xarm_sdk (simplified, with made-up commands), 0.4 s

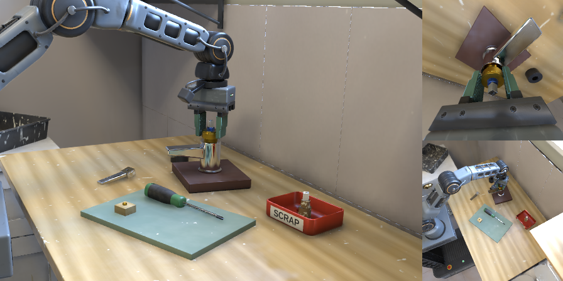R 627 90 968, 0 0 -100, -69 72 0, 38. Camera 154 -977 1244, 39 89 -25, 92 -40 2
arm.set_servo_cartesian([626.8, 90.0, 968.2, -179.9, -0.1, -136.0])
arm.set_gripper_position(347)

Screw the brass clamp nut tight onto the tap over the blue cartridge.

arm.set_servo_cartesian([626.8, 90.1, 966.1, -179.9, -0.1, -158.5])
arm.set_gripper_position(438)
